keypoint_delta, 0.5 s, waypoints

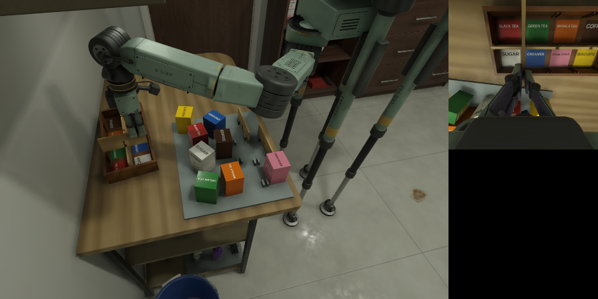R -251 500 512, -4 100 -2, -36 0 93, 4. Base. Camera 1410, 0 75 66, 100 -1 0

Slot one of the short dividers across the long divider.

R504512501493500503496500494 B500500500
